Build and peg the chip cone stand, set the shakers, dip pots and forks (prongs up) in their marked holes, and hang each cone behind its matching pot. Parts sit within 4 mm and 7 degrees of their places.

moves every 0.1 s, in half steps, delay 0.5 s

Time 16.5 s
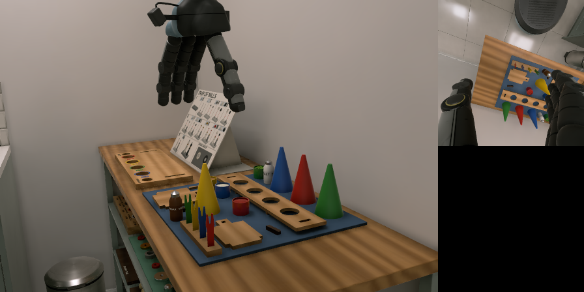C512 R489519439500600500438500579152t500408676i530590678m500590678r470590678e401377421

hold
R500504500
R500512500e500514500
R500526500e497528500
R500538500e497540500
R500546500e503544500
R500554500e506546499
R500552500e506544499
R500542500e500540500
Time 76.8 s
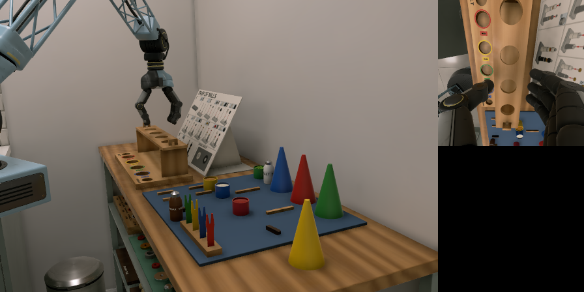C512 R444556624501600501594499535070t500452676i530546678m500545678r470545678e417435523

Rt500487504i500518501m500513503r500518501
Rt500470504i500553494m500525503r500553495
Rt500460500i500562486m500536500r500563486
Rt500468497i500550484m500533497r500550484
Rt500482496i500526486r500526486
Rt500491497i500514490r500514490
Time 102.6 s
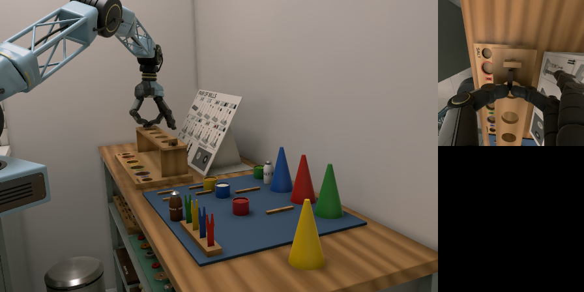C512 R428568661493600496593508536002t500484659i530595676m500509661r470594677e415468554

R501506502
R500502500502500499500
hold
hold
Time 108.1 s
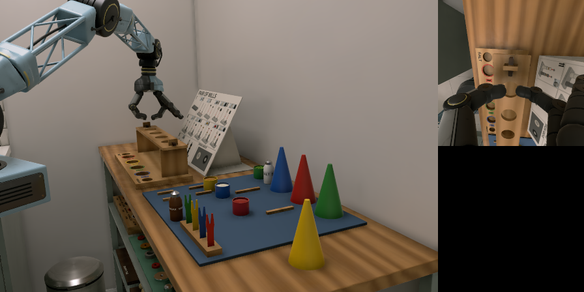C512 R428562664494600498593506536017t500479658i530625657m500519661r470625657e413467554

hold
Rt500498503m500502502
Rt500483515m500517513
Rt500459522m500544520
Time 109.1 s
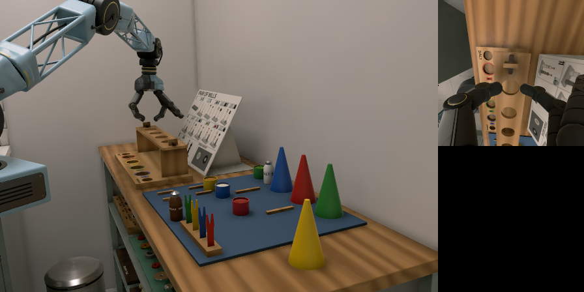C512 R429562663494600498593507536069t500455676i530625657m500547679r470625657e413467553

R497498487t500501499m500496500
R493494462500496500500t500506499m500492500
R492492432500492500500t500509500m500490500
R500490406502490499500t500510500m500490500e519416427
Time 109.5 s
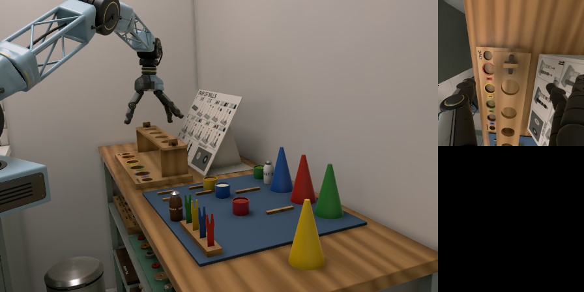C512 R429562663494600498593507536152t500411677i530625657m500589678r470625657e413467553

R506494388502488499500t500510500m500490500e521412414
R510494374500482500500t500508499m500489499
R514496369500480500500t500507499m500489499
R520498367499478498500t500506500m500489500
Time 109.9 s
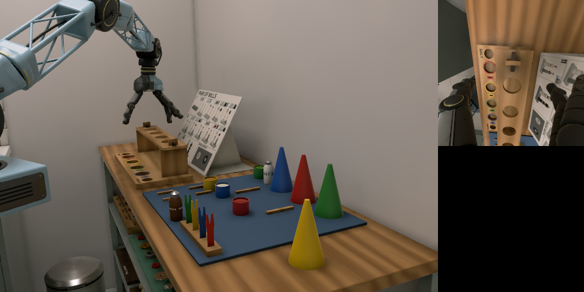C512 R428561658494600498592506538147t500413676i530625657m500583678r470625657e414458547

R523500365499476498500t500507500m500490500
R523502367499476498500t500508500m500489501
R524502369500474497500t500509500m500489500e502448409
R527502369500474497500t500509500m500488500
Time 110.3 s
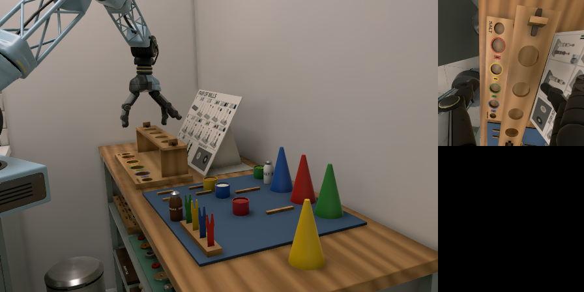C512 R429560633495600499588505548123t500424676i530625657m500570678r470625657e418439528

R528502368500474500500t500509500m500488500
R528502368500472500500t500509500m500488500
R530504370499472498500t500509500m500489500
R530506370499472498500t500509500m500490500
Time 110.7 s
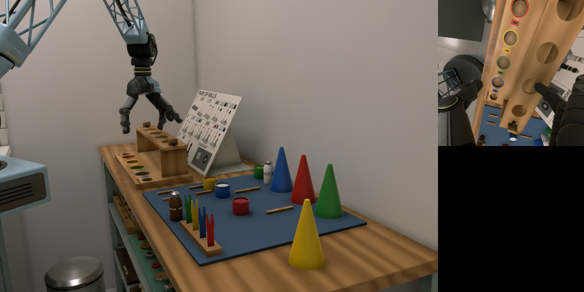C512 R434561604498600499578503563103t500431676i530625657m500557678r470625657e417426507

R531506371500474500500t500509500m500495500
R532508373502474499500t500510500m500496500e466472435
R532508376502474499500t500511500e454472452
R530508380500476500500t500511500e459478458
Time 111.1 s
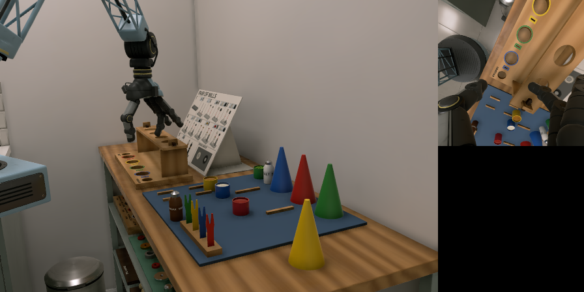C512 R440561575499600500563500577079t500441676i530625657m500543678r470625657e414416488

R532508383500478500500t500501500m500498500e469484458
R535510380500480500500t500505499i500498501m500490498r500498502e473488463
R536512377502480499500t500502500i500500499m500500499r500500499e482490464
R539516378502480499500t500506500i500501499m500502500e495494461
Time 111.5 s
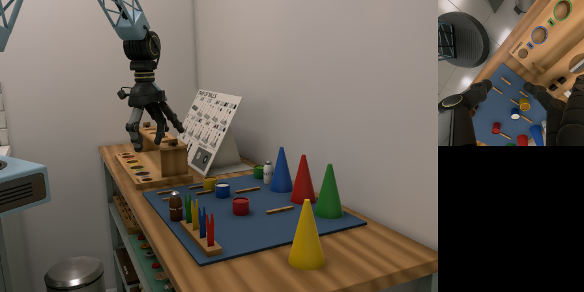C512 R447563547501600502546498589062t500451676i530625657m500536678r470625657e406410474

R544518378500482500500t500501500m500503501r500501499
R543522397500486500500t500506499i500497503m500492499r500501499
R539522421499488498500t500503500i500500501m500501501r500505496
R534524453499492498500m500503500
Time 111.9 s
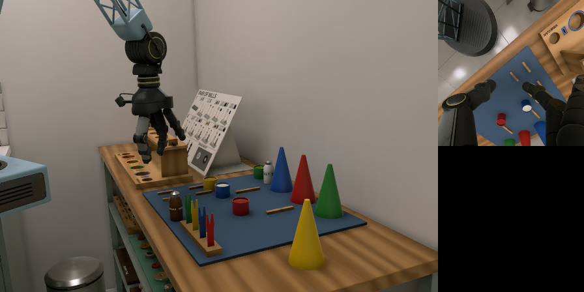C512 R454565521501600503531496595049t500458676i530623658m500530677r470624657e400407465

R529524482499496498500r500504497
R519516498r500501499
Ri500501499m500501500
hold
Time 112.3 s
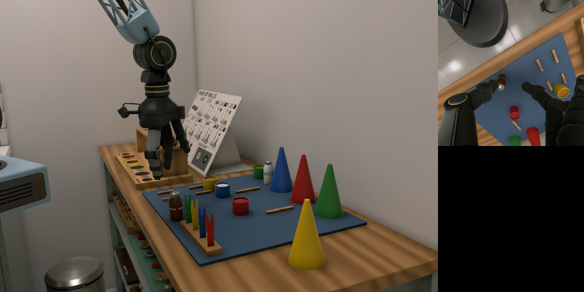C512 R463569497500600505519495598044t500462676i530623658m500530677r470621660e404407458

R498500501r500502498
Ri500502498
hold
R500504500
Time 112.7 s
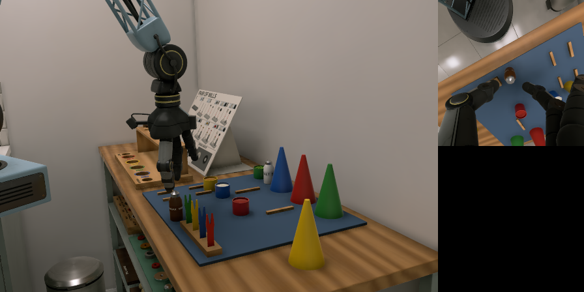C512 R468573493501600505516495599048t500464676i530623658m500534678r470624657e409409457

R504518499
R507540499
R506568501
R501574502
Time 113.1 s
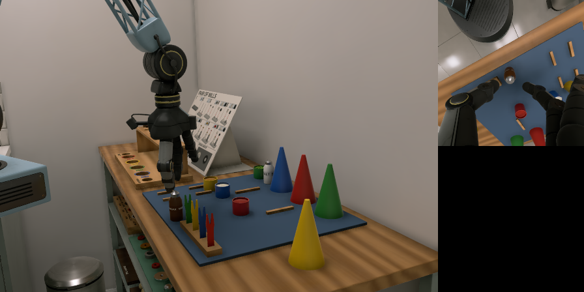C512 R467573493501600505516495599048t500464676i530623658m500534678r470623659e409409457

R500552500
R497524500
hold
hold
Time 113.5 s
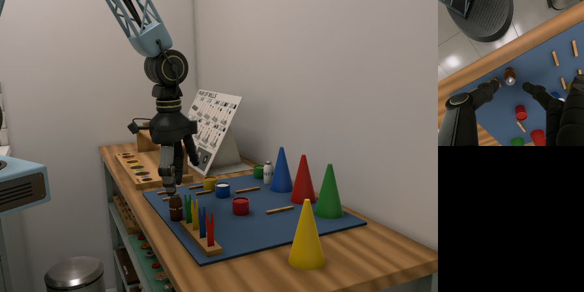C512 R468579493501600505516495599048t500464676i530623659m500534678r470623659e418413459

hold
R500500500
Rt500504500i500502498m500497500r500502498
Rt500507500m500494500
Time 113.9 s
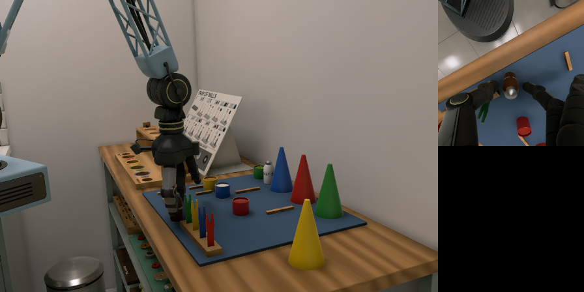C512 R468589493501600505516495599048t500464676i530623659m500534678r470623659e425416461

Rt500510500m500491500
Rt500505500m500490500r500502498
Rt500505500m500496500
Rt500505500m500495500
Rt500505499i500502498m500495499r500502498
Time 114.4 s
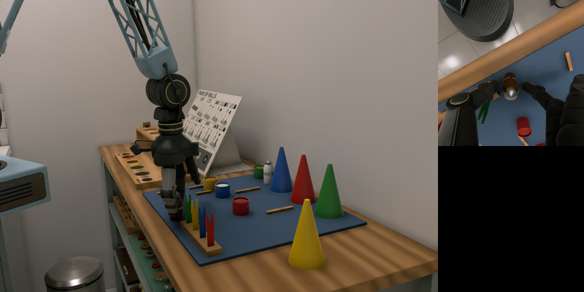C512 R468589493501600505516495599043t500466676i530622659m500532678r470623659e425416461

Rt500508497i500498501m500488496r500499501
Rt500511495i500494505m500482493r500495504
Rt500511496i500492506r500492506
R496490498t500512497i500494504m500482494r500491507
R488472494500498500500t500512497i500496503r500492506
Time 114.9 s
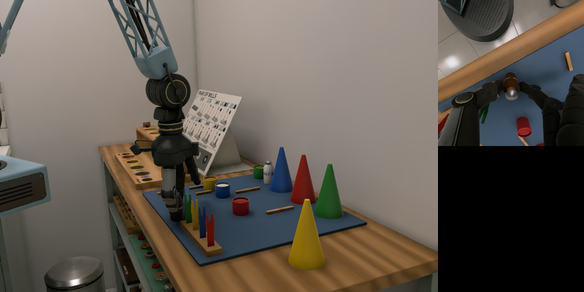C512 R468589493501600505516495599030t500473676i530622659m500525678r470622660e425416461

R468460508500494500500i500499501r500492505
R437466542500488500500r500496502
R421476580500484500500r500497502
R422484605500480500500r500494503
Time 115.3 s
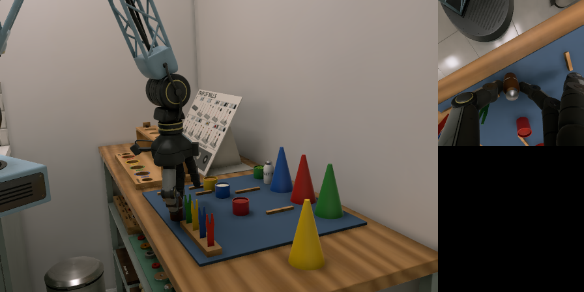C512 R468589493501600505516495599027t500474675i530612668m500524678r470615665e425416461

R431488619501476502500
R441492625501472502500i500499500r500496502
R448494631501472502500r500496502
R454494633501472502500i500499500r500496502
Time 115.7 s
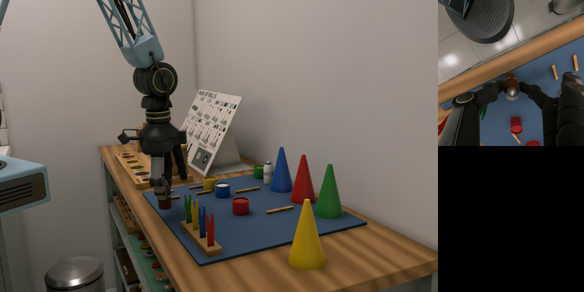C512 R456581502501600505508495600027t500474676i530608670m500524678r470607670e413411463

R460496633503472500500i500495503
R469500634503474500500i500493504r500497501
R478502627501478502500
R492504609501484502500r500497501
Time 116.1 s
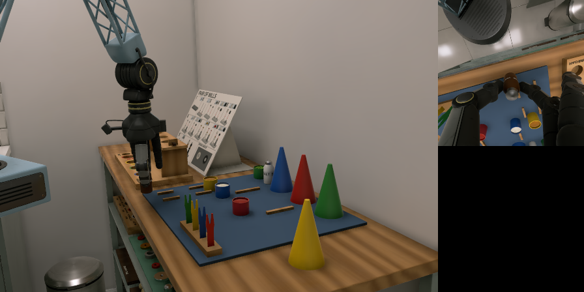C512 R443579528500600505489495599027t500474676i530607671m500524678r470601674e410411475

R503504584504490502500i500497501
R512506557503494500500e530524525
R514506534503496500500
R508502514i500497501
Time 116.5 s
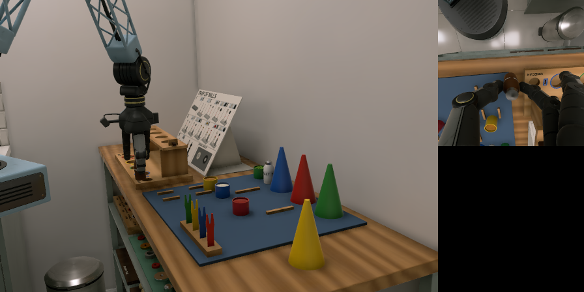C512 R436579556499600504470495595027t500474676i530601674m500524678r470596676e415416489

R504498502
R500498497502500499500
R500500500
hold
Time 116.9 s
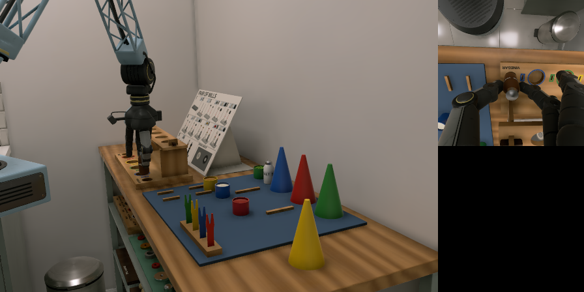C512 R437581570498600505464495593027t500474676i530598675m500524678r470595676e421422496

R502506499
R503518495
R503526495
R500520497
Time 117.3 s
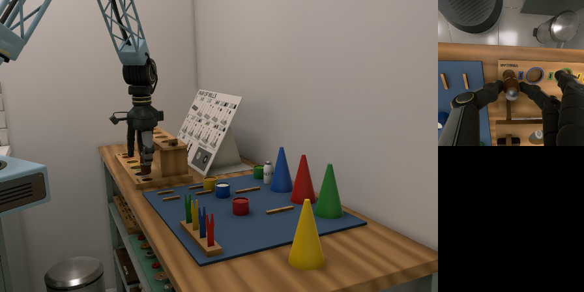C512 R438581571498600506464494593027t500474676i530596676m500524678r470595676e421422496

R499514498
R499512498
R500516500
R500520500
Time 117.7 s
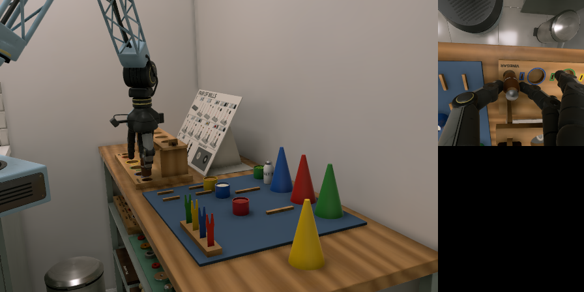C512 R438584570498600506464494593027t500474676i530596676m500524678r470595676e422423497

R500518500
R500510500
hold
hold
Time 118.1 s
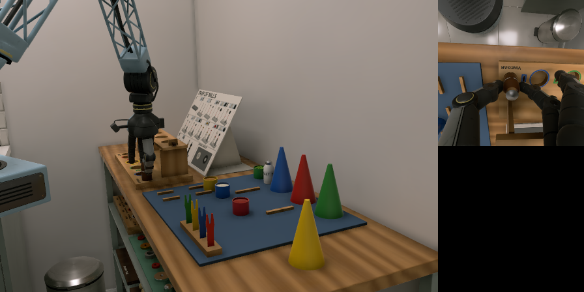C512 R438587570498600506464494593027t500474676i530596676m500524678r470595676e423425499

R500500500t500509497i500499500m500485495
Rt500503499m500494499
Rt500499500i500501500m500501500
Ri500501500
Rt500499500
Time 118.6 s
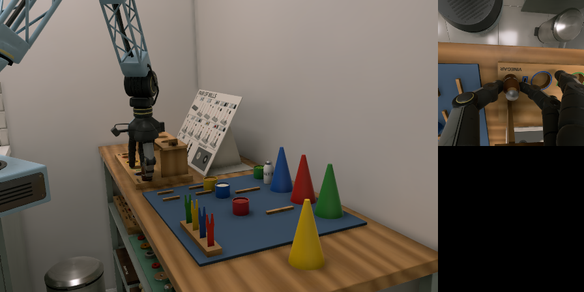C512 R438589570498600506464494593028t500474676i530595676m500525678r470595676e424426501

R500500500t500499500m500501500
Rt500497500m500502500
Rt500493500i500508496m500506500r500509496
Ri500517491r500519490
Ri500517490r500523486
R500494500t500499500i500516489m500501500r500518487
R500474500t500497500i500512491m500503500
R500448497i500510492r500507494
R498416491500496500500i500506495m500502500r500505496
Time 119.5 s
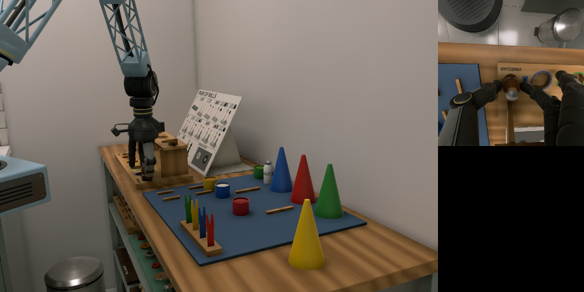C512 R438589570498600506464494593038t500469676i530600674m500530678r470599674e424426501

R502398483500490500500i500503497
R531404465500486500500e456458435
R567426450498480501500e476472440
R600452449500476503500i500504496
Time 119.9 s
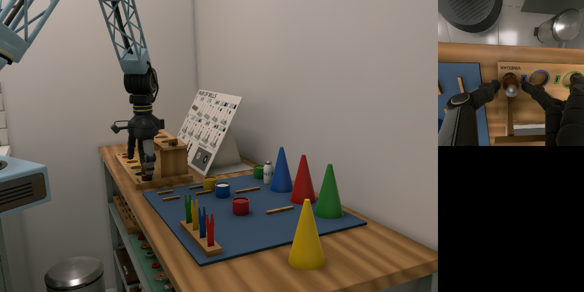C512 R438584570498600506464494593046t500465676i530622660m500534678r470621660e422423497

R620474459500476503500
R629488470498474501500
R629496477497472500500
R630498481499470498500
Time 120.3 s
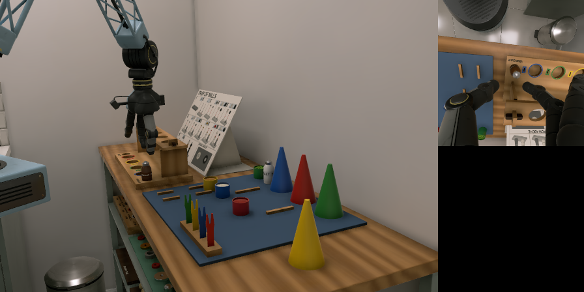C512 R445564563498600506455494589048t500463676i530622660m500534678r470625657e413414483

R631500486499470498500
R631502491499472498500
R630506497500472497500
R628508501500472497500
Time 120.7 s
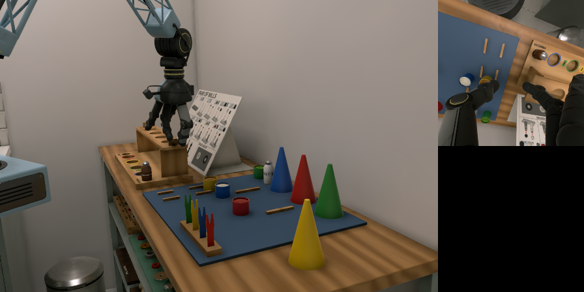C512 R468560557496600505440493580048t500463676i530622660m500534678r470624657e421417477

R629512505500474497500
R625520513500478497500
R618528517500480497500
R593536521500484497500
